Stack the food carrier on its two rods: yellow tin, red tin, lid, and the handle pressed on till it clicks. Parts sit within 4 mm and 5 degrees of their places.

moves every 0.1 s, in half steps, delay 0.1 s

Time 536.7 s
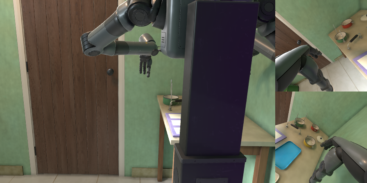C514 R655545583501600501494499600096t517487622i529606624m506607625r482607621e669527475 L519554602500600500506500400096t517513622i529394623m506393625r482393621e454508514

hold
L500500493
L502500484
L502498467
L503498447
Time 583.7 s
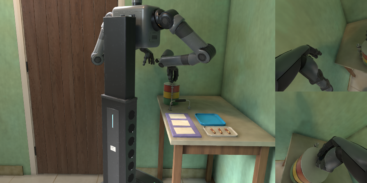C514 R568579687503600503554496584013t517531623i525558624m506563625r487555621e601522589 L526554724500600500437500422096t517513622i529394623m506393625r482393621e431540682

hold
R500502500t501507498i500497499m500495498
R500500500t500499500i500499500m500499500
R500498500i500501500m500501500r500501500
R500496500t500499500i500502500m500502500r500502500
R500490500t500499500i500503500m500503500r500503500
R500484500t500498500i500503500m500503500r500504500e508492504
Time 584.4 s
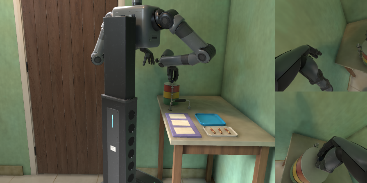C514 R568579687503600502554497584017t517529623i525560624m506565625r487556621e601522589 L526554724500600500437500422096t517513622i529394623m506393625r482393621e431540682

R500474500t500492500i501511500m500508500r499511500
R500464500t500490500i501513500m500509499r499516500
R500456500r499514500
R500458500t500496500m500503500
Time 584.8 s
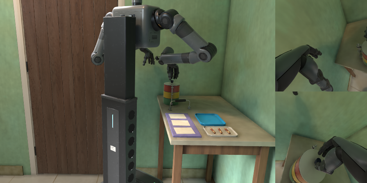C514 R568574687503600503554496584032t517522623i526569624m506572625r486567621e603520590 L526554724500600500437500422096t517513622i529394623m506393625r482393621e431540682

R500468500i500502500
R500480500r500501500
R500490500
hold
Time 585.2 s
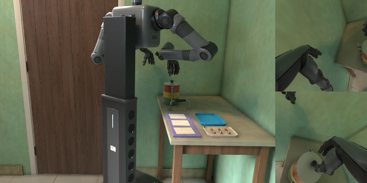C514 R568567687503600502554496584040t517518623i526575624m506575625r485575621e604519590 L526554724500600500437500422096t517513622i529394623m506393625r482393621e431540682

hold
R506502491500498500500t500502500i500498500m500498500r500498500
R515502480502492499500t500505500
R529506464503484498500t500502500r500499500e521442445
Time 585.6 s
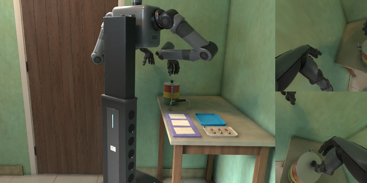C514 R569566686503600502554496584039t517519623i526574624m506575625r485575621e604518589 L526554724500600500437500422096t517513622i529394623m506393625r482393621e431540682

R539512447506476498500t500505500i500498500m500498500e524412424
R547522434509466499500t500499500i500500501m500499500e516388412
R551530429511460498500e505380415
R551542432512456497500i500501500m500501500e494396434
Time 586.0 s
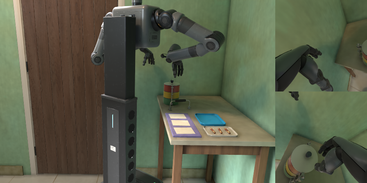C514 R576569677504600507538492592033t517523624i526572625m506572625r485573621e608501574 L526554724500600500437500422096t517513622i529394623m506393625r482393621e431540682

R546552440513454498500
R535552452510460501500
R525548462506468501500
R520546469506472501500
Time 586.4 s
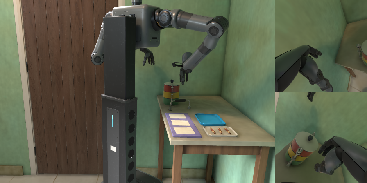C514 R585578664502599517507483598036t517521623i526573625m506573625r485573621e605486563 L526554724500600500437500422096t517513622i529394623m506393625r482393621e431540682

R523550466506472501500
R527554458504472502500
R525546462506476501500
R517530479506484501500
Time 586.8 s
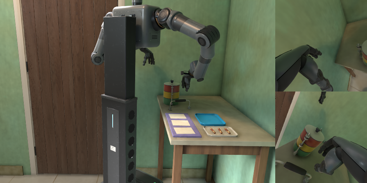C514 R591590655497598520484479596036t517521623i526573625m506573625r485573621e585504551 L526554724500600500437500422096t517513622i529394623m506393625r482393621e431540682

R509516492503492501500
hold
hold
hold
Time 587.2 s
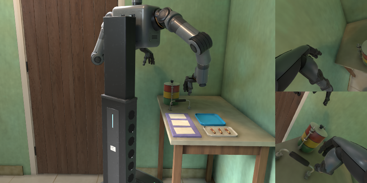C514 R593594654495597522478477595036t517521623i526573625m506573625r485573621e583506550 L526554724500600500437500422096t517513622i529394623m506393625r482393621e431540682

hold
hold
R494504499
R486508497
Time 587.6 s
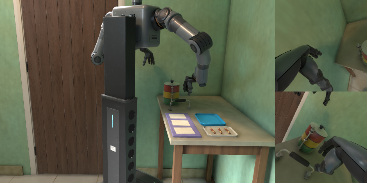C514 R592593653496597522478477595036t517521623i526573625m506573625r485573621e583506550 L526554724500600500437500422096t517513622i529394623m506393625r482393621e431540682

R469516494
R457522490500498500500
R453532488
R456538489t500503500i500497500m500497500r500497500
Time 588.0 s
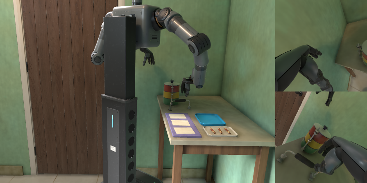C514 R587597652495597522478477595036t517521623i526573625m506573625r485573621e580508549 L526554724500600500437500422096t517513622i529394623m506393625r482393621e431540682

R467540491t500505500i500495500m500495500r500495500
R481538496m500495500r500495500
R490530499t500504500i500495500m500495500r500495500
R497518499t500504500i500495500m500495500r500495500
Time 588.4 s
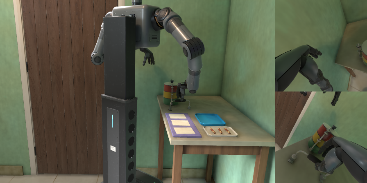C514 R580605650495597522478477595028t517525623i526569625m506569625r485569621e573514550 L526554724500600500437500422096t517513622i529394623m506393625r482393621e431540682

R500508500t500504500i500495500m500495500r500495500
Rt500504500i500495500m500495500r500495500
Rt500504500i500495500m500495500r500495500
Rt500499500i499495500m500497500r500495500
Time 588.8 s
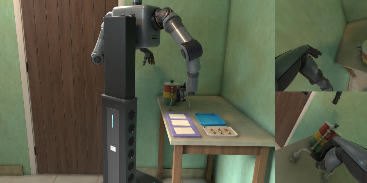C514 R579607651495597523478477595018t517528624i525563625m506563625r486563621e572515550 L526554724500600500437500422096t517513622i529394623m506393625r482393621e431540682

Rt500505499i500497499m500498499r500495500
Rt502517495i499493497m500497498
Rt503528490i499488495m500494497r500496499
Rt503530489i499486495m500493497r500495498
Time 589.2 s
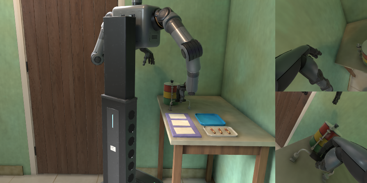C514 R579607651495597522478477595016t517528624i525561625m506561624r486559622e572515550 L526554724500600500437500422096t517513622i529394623m506393625r482393621e431540682

R500498500i499485494m500492497
R500490500
R500476500498498501500i499484494
R501452502500496500500
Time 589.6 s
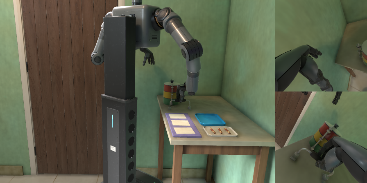C514 R579607651495597522478477595014t517530623i525561624m506561624r486559621e573515550 L526554724500600500437500422096t517513622i529394623m506393625r482393621e431540682

R502432503500492500500e536450485
R501414504500486500500
R499402510500478500500
R498398516500470500500
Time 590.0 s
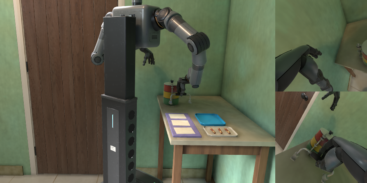C514 R579593651494597522472478593014t517530624i525561624m506561624r486559621e581504548 L526554724500600500437500422096t517513622i529394623m506393625r482393621e431540682

R496400519500464500500
R496402527500460500500
R493406533501454502500e552464537
R489416544501450502500e550490546
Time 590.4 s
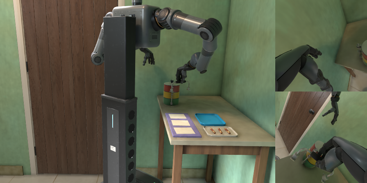C514 R578572655489598519449478583014t517530624i525561624m506561624r486559621e595488552 L526554724500600500437500422096t517513622i529394623m506393625r482393621e431540682

R486428551500448500500e551516562
R485444556498446501500
R483462564498444501500
R480482571501444502500
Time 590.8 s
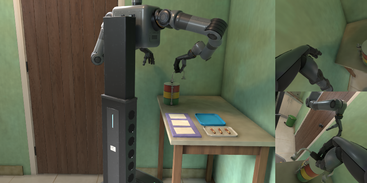C514 R575556664483598513422478558014t517530624i525561624m506561624r486559621e606490564 L526553724500600500437500422096t517513622i529394623m506393625r482393621e431540682

R476498576501446502500
R476510572500452500500
R479518562499458498500
R484518544502470499500
